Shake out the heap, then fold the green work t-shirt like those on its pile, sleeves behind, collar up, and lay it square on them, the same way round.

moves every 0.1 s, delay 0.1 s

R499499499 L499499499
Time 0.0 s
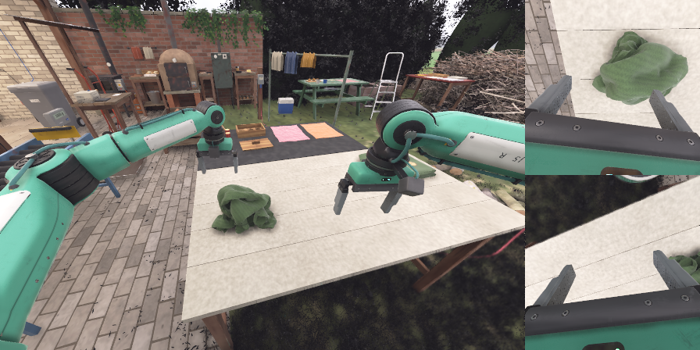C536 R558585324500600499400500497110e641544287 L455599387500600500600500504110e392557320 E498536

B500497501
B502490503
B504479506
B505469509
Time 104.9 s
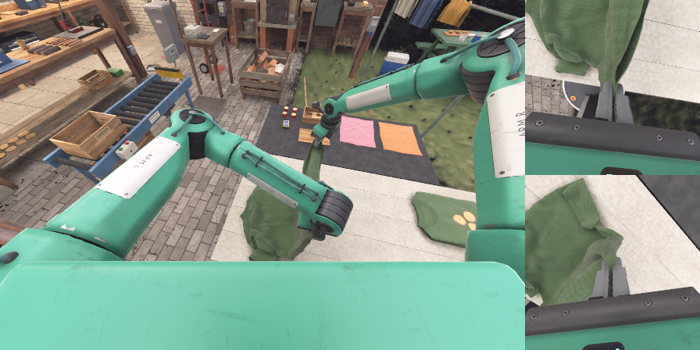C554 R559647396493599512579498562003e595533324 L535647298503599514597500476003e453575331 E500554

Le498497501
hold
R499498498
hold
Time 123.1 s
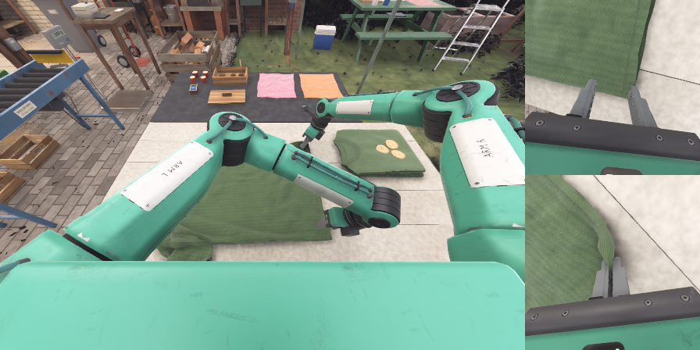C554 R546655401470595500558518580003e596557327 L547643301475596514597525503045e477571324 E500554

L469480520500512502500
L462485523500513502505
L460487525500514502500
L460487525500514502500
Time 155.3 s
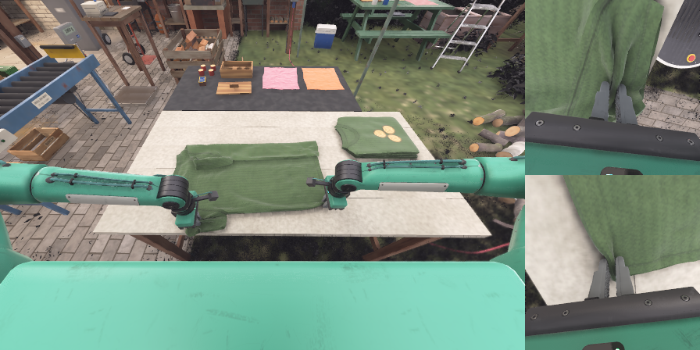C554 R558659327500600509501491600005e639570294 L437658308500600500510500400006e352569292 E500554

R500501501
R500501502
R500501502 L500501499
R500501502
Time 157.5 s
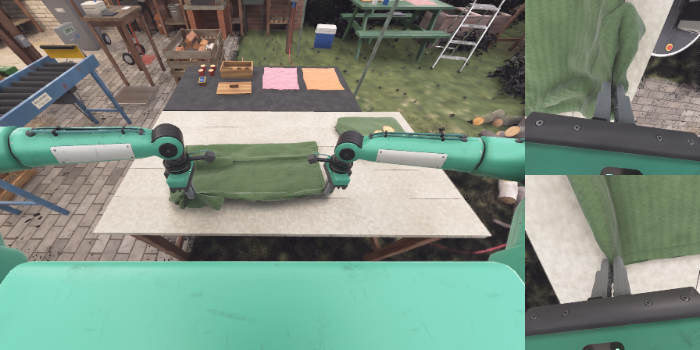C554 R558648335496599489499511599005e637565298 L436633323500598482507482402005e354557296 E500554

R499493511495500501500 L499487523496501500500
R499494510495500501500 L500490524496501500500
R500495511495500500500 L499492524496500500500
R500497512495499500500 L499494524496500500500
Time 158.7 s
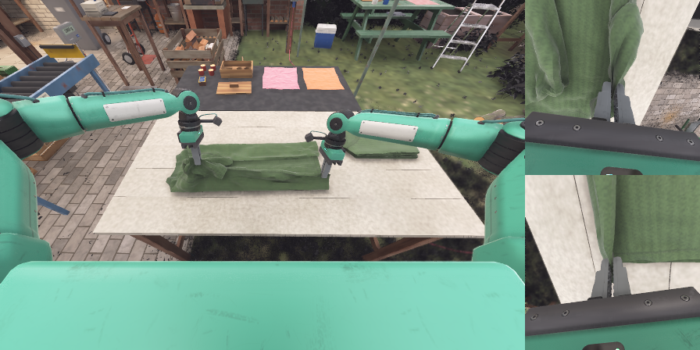C554 R558646351492593465497535594005e626565308 L435631356500593462505462407005e371556312 E500554

R499506508495500501500 L499516518495501500500
R499507507495500501500 L500519516496501500500
R500508507495500500500 L500521514496501500500
R500509505495499500500 L500523510496500500500
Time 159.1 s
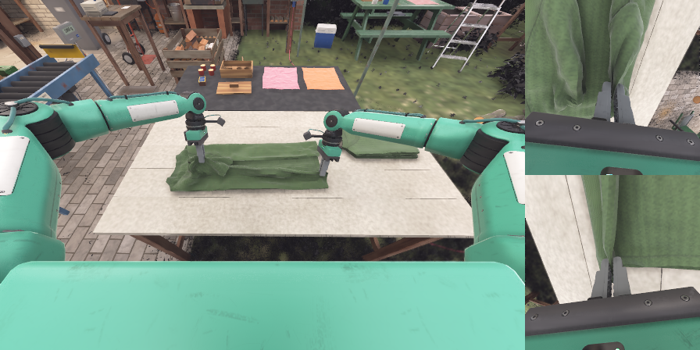C554 R558649355491590458496542591005e621568312 L435639364500589455504455411005e379562318 E500554

R500510503495499501500 L500523508496500500500
R500509502495500501500 L500522505496501500500
R500507501496500501500 L500520503497501500500e517513507
R500505500497500500500 L499514502498500500500e513509505
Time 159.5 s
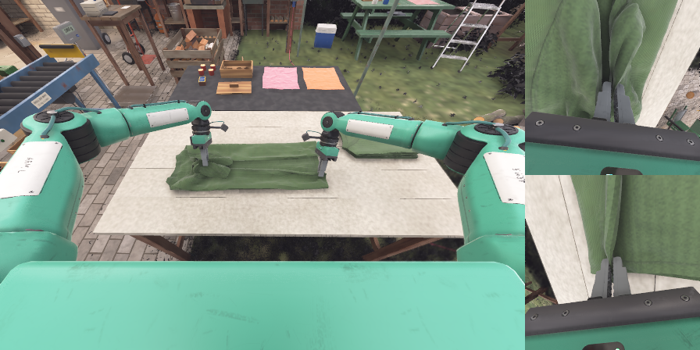C554 R558654357490586451495549587005e616572315 L435649368500586449503449414005e386569322 E500554

R500503500498500500500 L500509501e511507505
R500502500 L500505500499500500500
L500501499
hold
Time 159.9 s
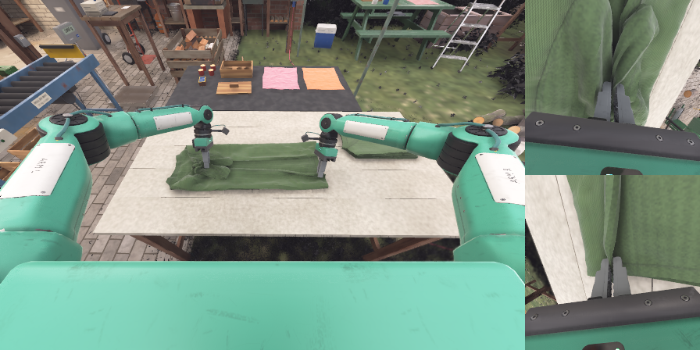C554 R558656357490585448495551586005e614574316 L435653369500585447503447415005e390572324 E500554

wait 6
L500499498
L500499496
L499500494
L499501491
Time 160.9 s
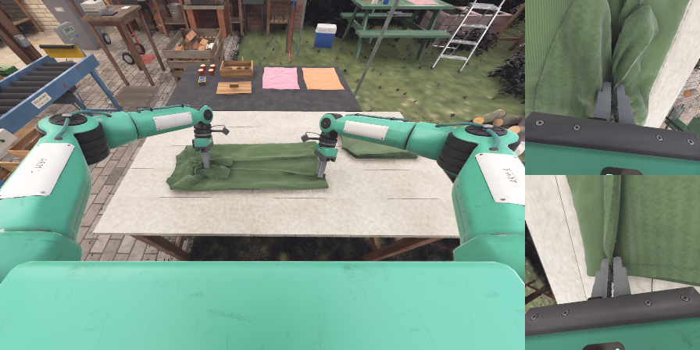C554 R558656357490585448495551586005e614574316 L435653368500585448503448415005e389572323 E500554

L499501489
L499501489
L499501490
L499501493
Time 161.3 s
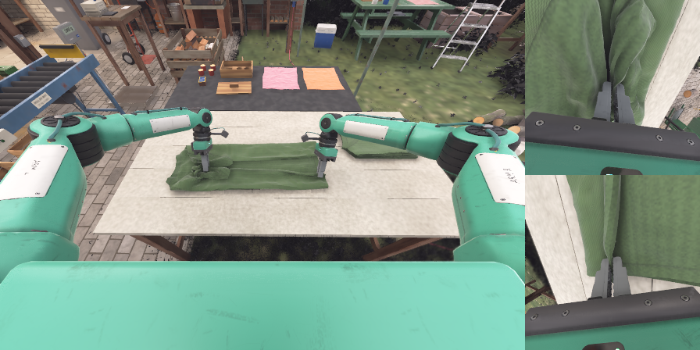C554 R558656357490585448495551586005e614574316 L435654364500585448503448415005e386572322 E500554

L499500495
hold
hold
hold
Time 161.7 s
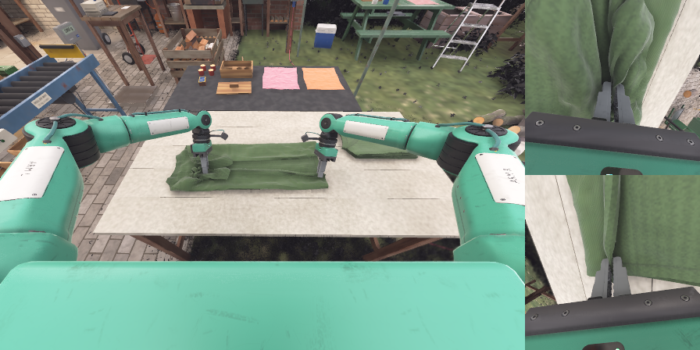C554 R558656357490585448495551586005e614574316 L434654362500585447503448415005e385572321 E500554

hold
R500498499500500500504 L500499499500500500503
R500497499500500500514 L500498499500500500515
R500497500 L500497500
R500496501500500500508 L500495501500500500510
R500493503 L500493502
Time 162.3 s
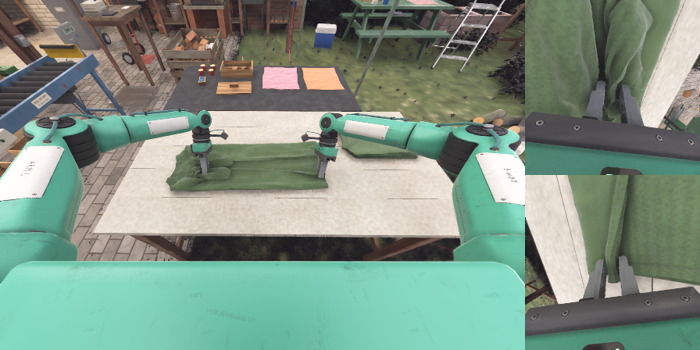C554 R558655358490585448495551586019e614574316 L434654362500585447503447415020e385572321 E500554

R500490505 L500490504
R501484508 L500484509
R502479511500500500503 L500479512501500500503
R502477513e492489507 L500477513e510489508
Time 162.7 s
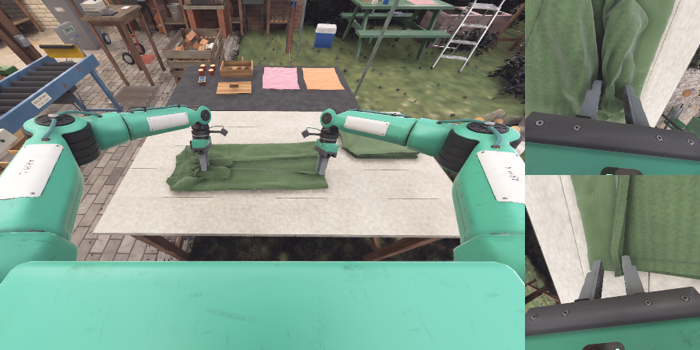C554 R558651360490585448495551586027e614572317 L435649365500585447503447415030e386571322 E500554

R502478512500499500503 L500478511
R502479511504495500500 L501478508503497501500
R502481509507491501504 L501481503507494502505
R501482508509489501500 L501481500510492503500
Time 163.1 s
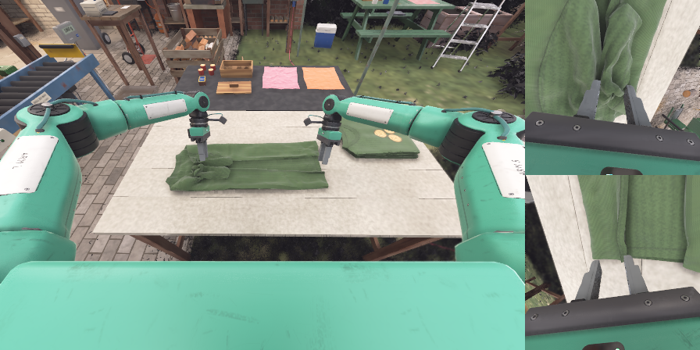C554 R559641366491586450492550586033e612567318 L435640370500586449505449414033e387565323 E500554

R501483507511489502503 L500482498510491503503
R501484507511488502500 L501482498510491502500
R501484507510488501503 L501483498510491502500
R500483508510488501500 L501483499510491502500e488486492
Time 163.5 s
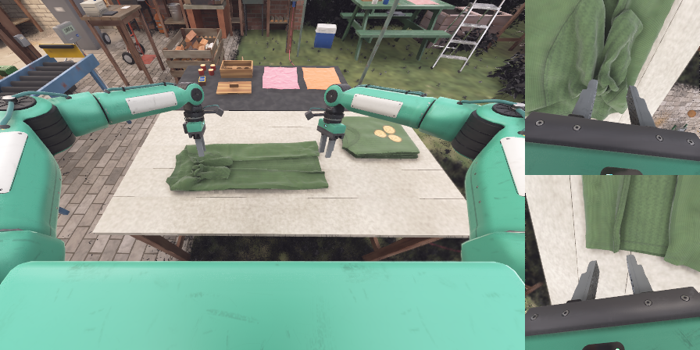C554 R560634370497593463475535590040e615562317 L435632370502593463518463409041e379559319 E500554

R500483508511488502503 L500483499510491502505e490486493
R500483507511488502500 L501482498511491503500e491486493
R500484506510488501503 L501483497510491503500
R500482508510488502500 L501481499510492502500
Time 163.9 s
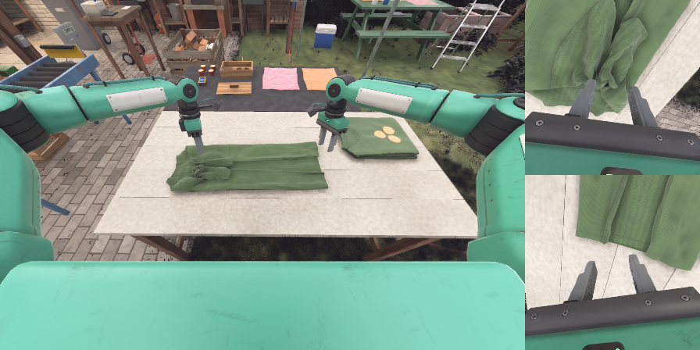C554 R560627374500597478458520588046e618557315 L436626370503598479532479408046e373553314 E500554

R500483508510488502500 L500482499510492502504
R500485506509489501500 L500483498509492502500
R500486505508491501504e503491497 L500485499508493502500
R499490504506493501500 L500489499506495502500
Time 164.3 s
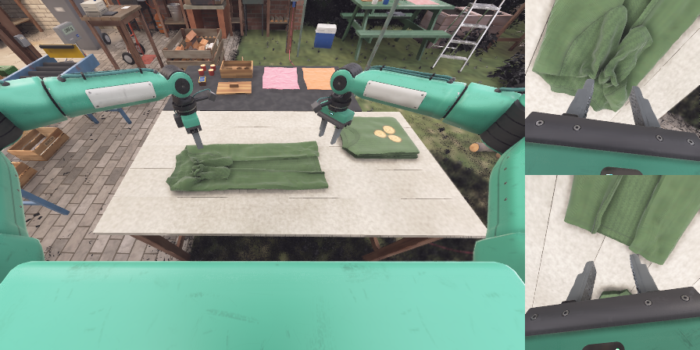C554 R560620377501600493442507581049e621554313 L436618370501600493544494411050e369548310 E500554

R499493503504495501500 L500493498504497501500
R500496501 L500496499502498500500e500496500
R501498499501499500500
R500499499
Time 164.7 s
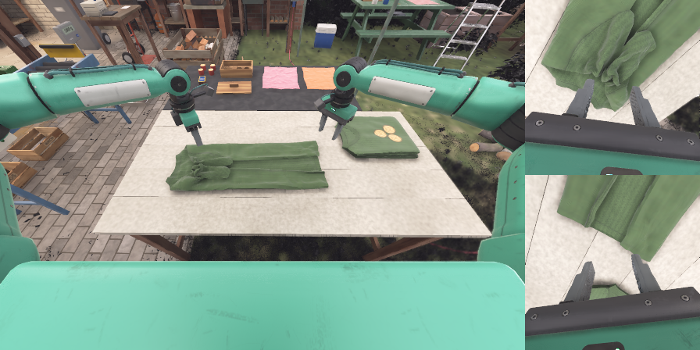C554 R559617379500600499436500577053e622551312 L436614369500600500549500413050e367546309 E500554

hold
L500500499500501500497
L497506497500502500500
L495514495500505500493
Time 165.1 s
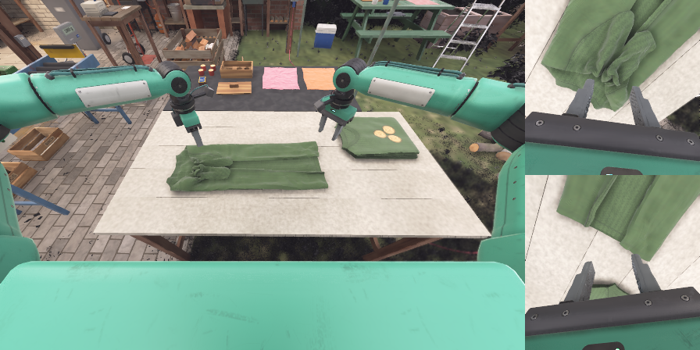C554 R559617379500600500436500577053e622551312 L436615369500600500549500413048e367546309 E500554

L492523494500508500500
L489530492500510500493
L488532491500511500500e496513497
L488532491500511500493
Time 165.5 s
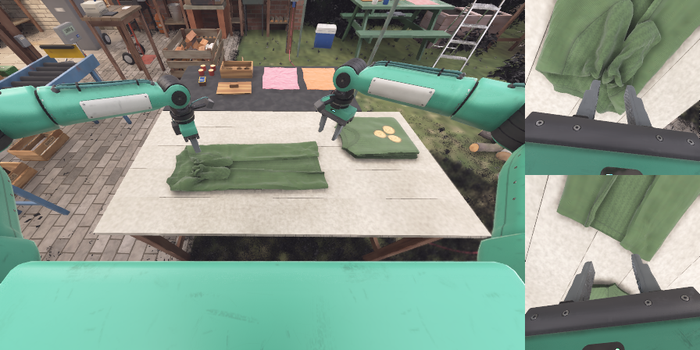C554 R559617379500600500436500577053e622551312 L433625367500600500539500408034e365551307 E500554

L490532492500511500500
L491532493500510500500
L493530495500507500500
L495525496500504500500
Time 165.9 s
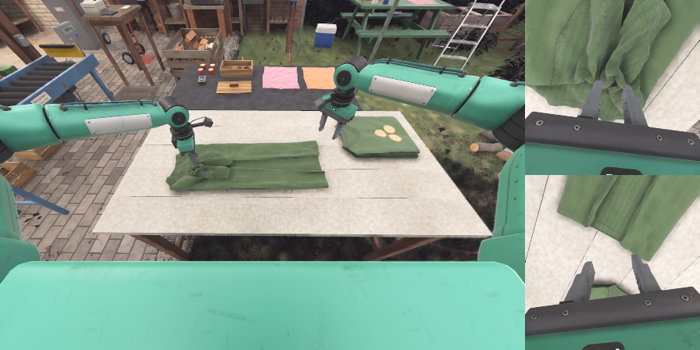C554 R559616379500600500436500577053e622551312 L428638364500600500524500403027e362556305 E500554

L498519497e503506503
L499513498
L500506498
L500501499501500500497
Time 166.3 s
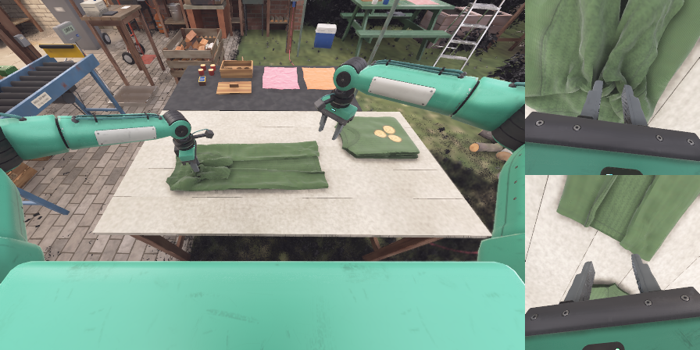C554 R559617379500600500436500577053e622551312 L427648363500600500520500402027e363560305 E500554

hold
L500499499500500500500
hold
L500499499
hold
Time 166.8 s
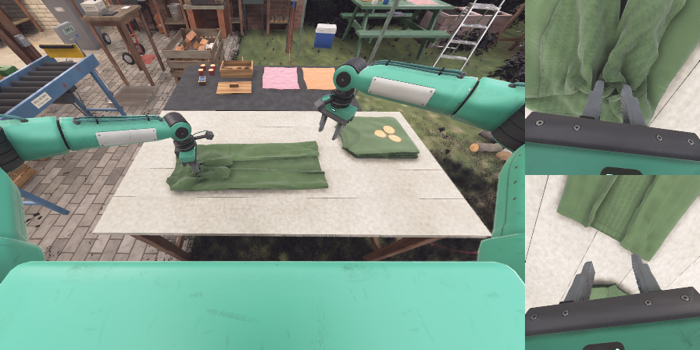C554 R559617379500600500436500577053e622551312 L426649363500600500520500402024e363560305 E500554

hold
L500500499
L500502499
L500504499
L500505499
L500505499
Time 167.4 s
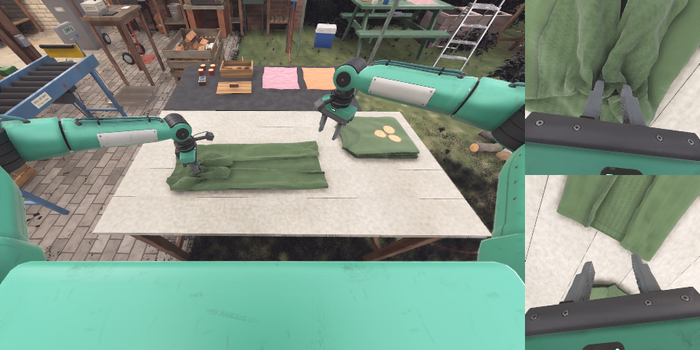C554 R559617379500600500436500577053e622551312 L426650363500600500520500402024e363561306 E500554

L500505499
L500505499
L501505499
L501505499
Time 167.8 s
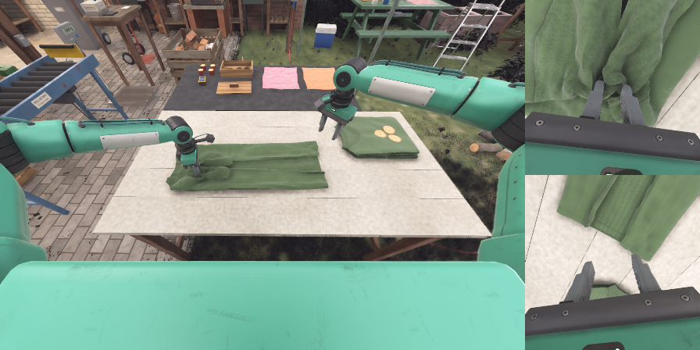C554 R559617379500600500436500577053e622551312 L426653363500600500520500402024e363562306 E500554

L500505499
L500505499
L500505499
L500505499
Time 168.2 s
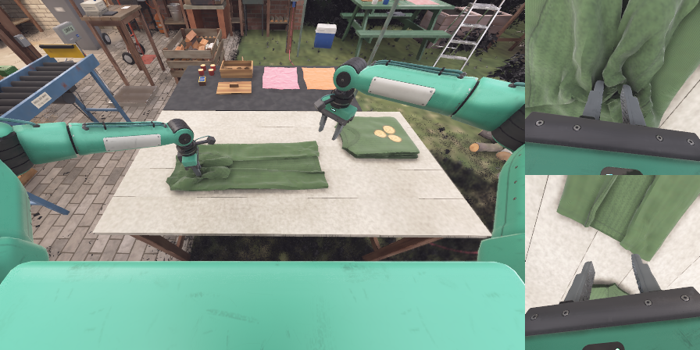C554 R559617379500600500436500577053e622551312 L426655363500600500520500402024e364563306 E500554

L500505499
hold
L500499498
L500497498
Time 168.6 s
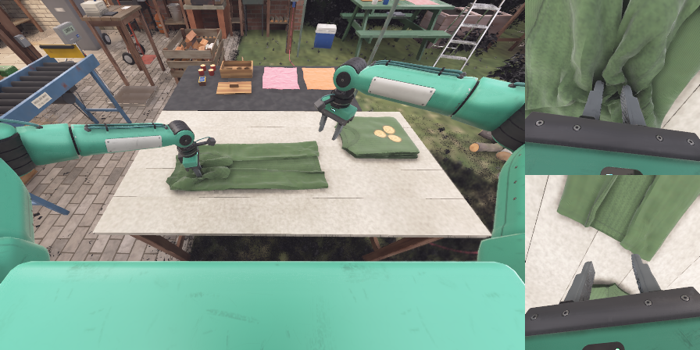C554 R559617379500600500436500577053e622551312 L426657364500600500520500402024e364564307 E500554

L500495499
L500494499
L500493499
L500493499
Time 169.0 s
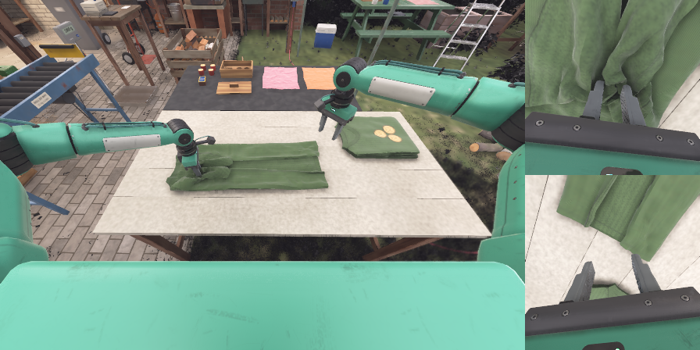C554 R559617379500600500436500577053e622551312 L426655363500600500520500402024e364563306 E500554

L500493499
L500493499
L500493500
L500493500
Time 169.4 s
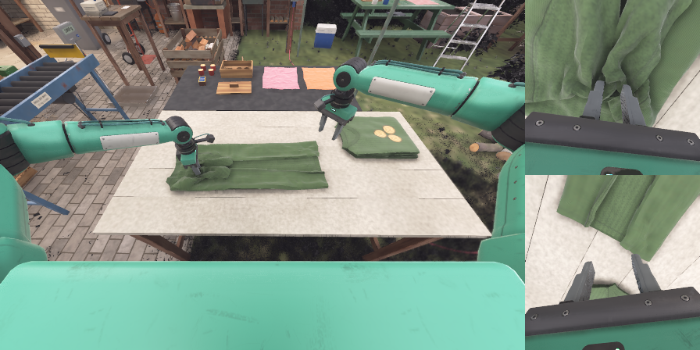C554 R559617379500600500436500577053e622551312 L426652363500600500520500402024e363562306 E500554

L500493499
L500493499
L500494499
L500494499
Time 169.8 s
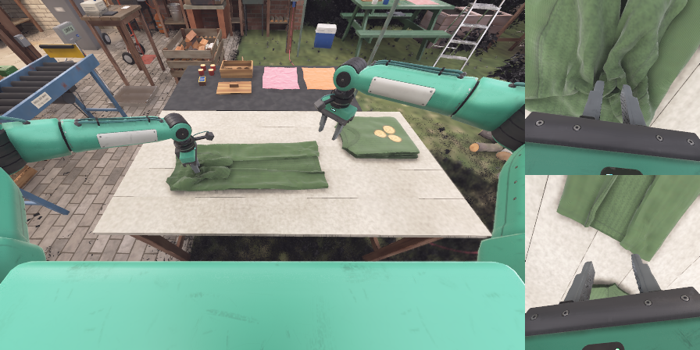C554 R559617379500600500436500577053e622551312 L426649363500600500520500402024e363561305 E500554

L500494499e502496502
L500493499e502496502
Re498501502 L500493499e501497502
L500494499
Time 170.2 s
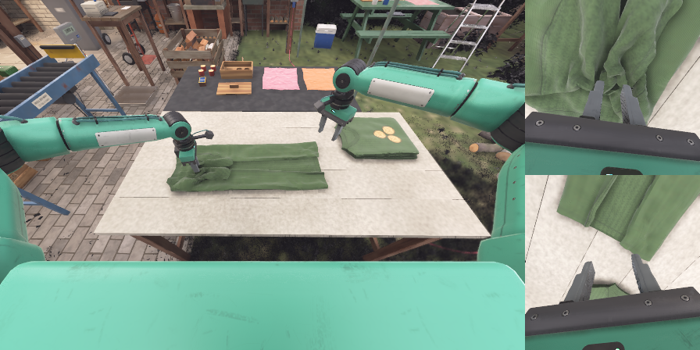C554 R559618379500600500436500577053e622551312 L426648363500600500520500402024e362561305 E500554

L500493499
L501493499
L501494499
L500495499
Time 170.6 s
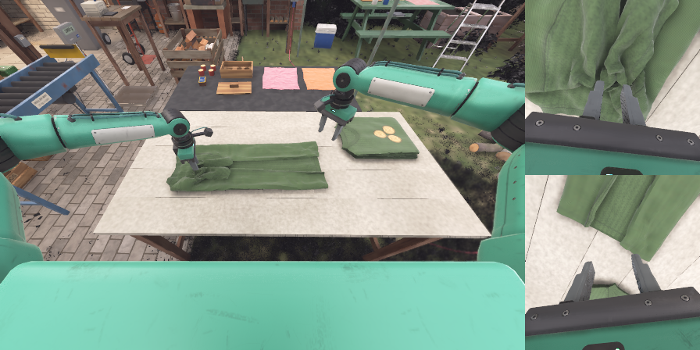C554 R559617379500600500436500577053e622551312 L426645363500600500520500402024e362559305 E500554

hold
hold
hold
L499500503
L496500507
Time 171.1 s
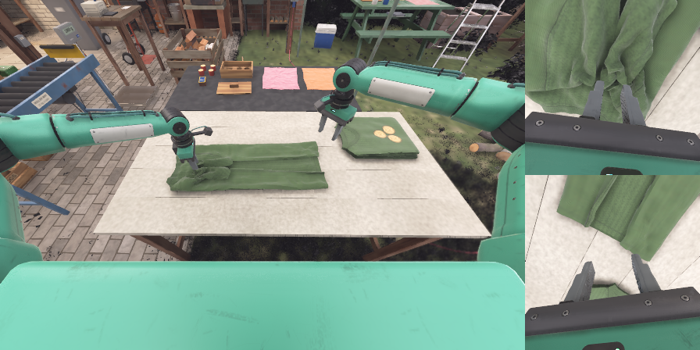C554 R559617379500600500436500577053e622551312 L426644363500600500520500402024e362559305 E500554

L494501512
L492502515
L493505514
L495508510
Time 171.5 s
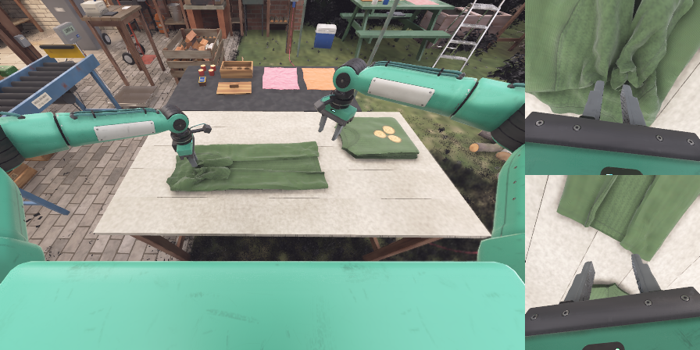C554 R559617379500600500436500577053e622551312 L424645369500600500520500402024e363560306 E500554

L497513506
L499517502e506508505
Re499503501 L500517500e506506506
L500514500
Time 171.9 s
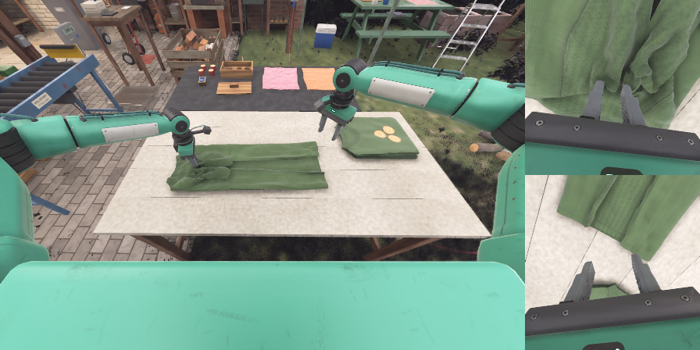C554 R559618379500600500436500577053e622551312 L422652372500600500520500402024e365563307 E500554

L500511499
L500506499
L500503499
L500499499
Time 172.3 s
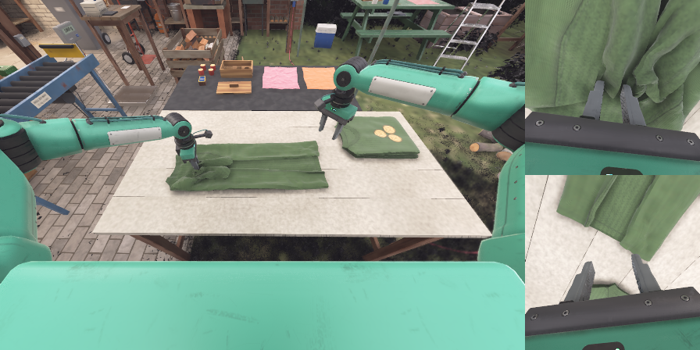C554 R559616379500600500436500577053e622551312 L422655372500600500520500402024e366564308 E500554

L500488499
L500475499
L500461499
Re498502502 L500452499500500500506e496479496
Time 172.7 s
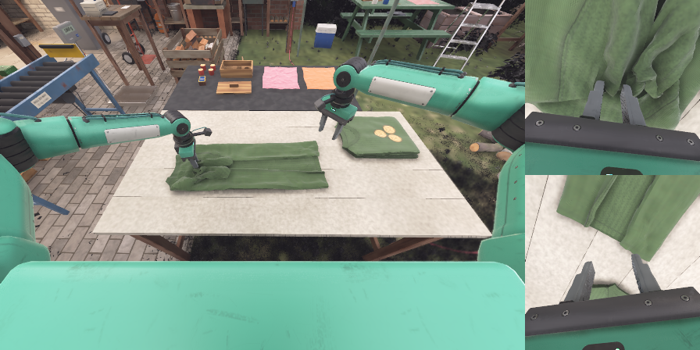C554 R559617379500600500436500577053e622551312 L422651372500600500520500402024e365562307 E500554

L500455499e497480497
L500464500e499484498
L500480499e500493500
hold
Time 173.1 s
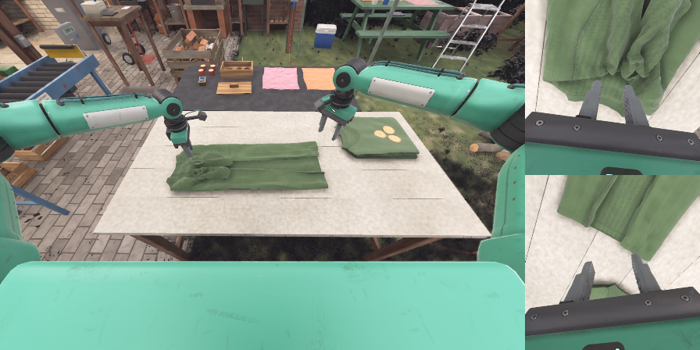C554 R559616379500600500436500577053e622551312 L422632372500600500520500402030e363553306 E500554

hold
L500501499
hold
hold
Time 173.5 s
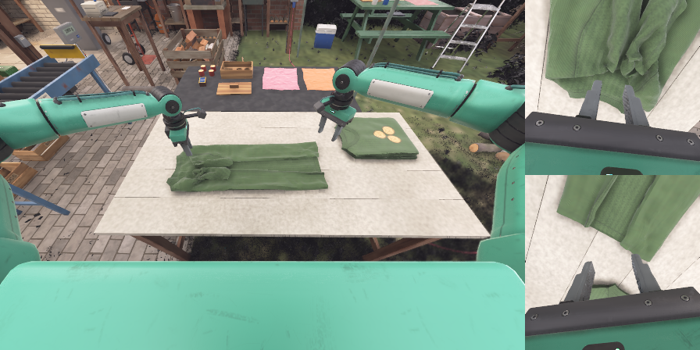C554 R559618379500600500436500577053e622552312 L422632372500600500520500402030e363554305 E500554

hold
B503497500
B512489500
B523479500
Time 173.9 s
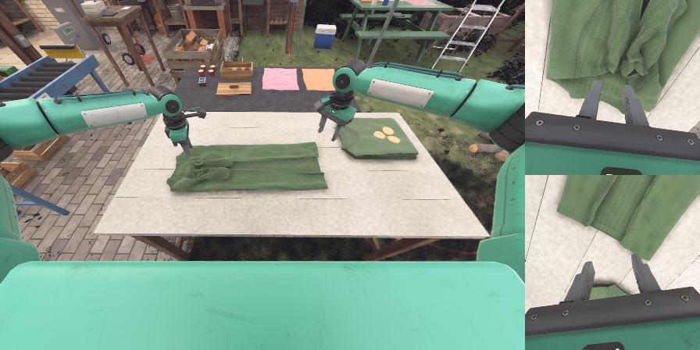C554 R560618379500600500436500577053e623552312 L422632373500600500520500402030e363554305 E500554

B533471500
B537467499
B535468499
B528475500
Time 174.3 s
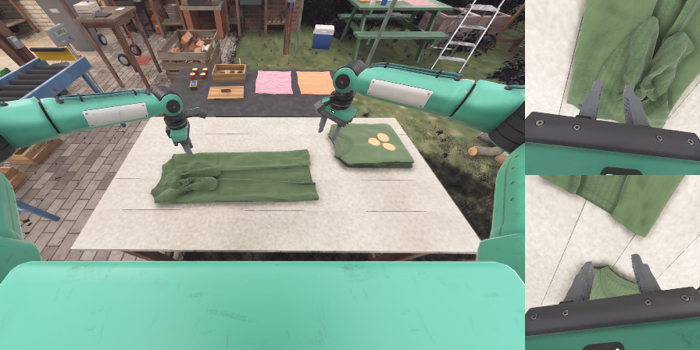C554 R559619379500600499436501577053e620552309 L422633372500600500520500402030e361554303 E500554

B517485500
hold
hold
hold
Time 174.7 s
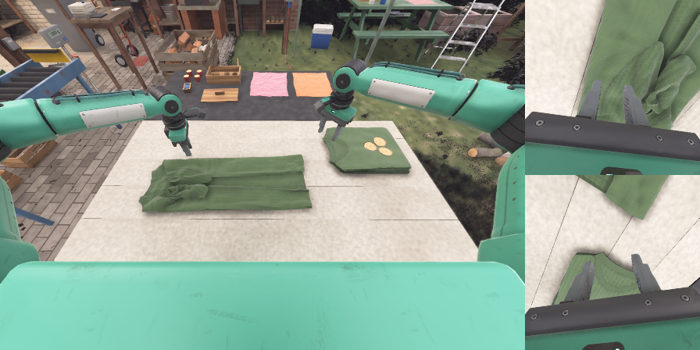C554 R559618378500600500436500577053e622552311 L422632371500600500520500402030e362554304 E500554

hold
hold
hold
hold
